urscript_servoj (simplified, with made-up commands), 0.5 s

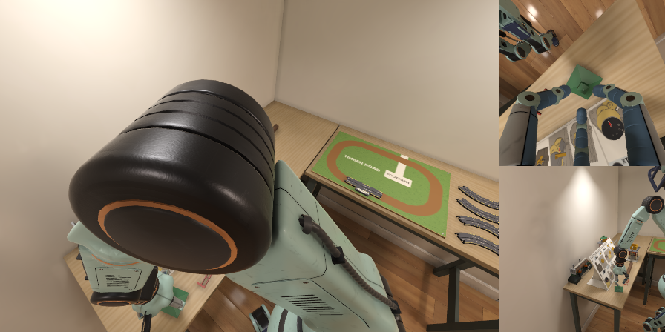R joints -56 26 122 -12 28 22, 215 341 78, 0 0 -100, 72 69 0, 40, tips 0 -28 146, 24 14 147, -25 14 147. Torso joints 289. Base. Camera 41 174 719, 59 -31 -74, -46 -89 0
servoj([-0.9704, 0.4624, 2.1333, -0.2138, 0.4852, 0.3921])
rq_move(183)
set_thumb([0.000, -0.028, 0.146])
set_index([0.024, 0.014, 0.147])
set_middle([-0.025, 0.014, 0.147])
set_torso([0.289])
set_base([0.000, 0.000, 0.0000])

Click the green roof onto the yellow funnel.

servoj([-0.9683, 0.4814, 2.1328, -0.2193, 0.4672, 0.3966])
set_index([0.025, 0.014, 0.146])
set_base([0.000, 0.000, 0.0001])
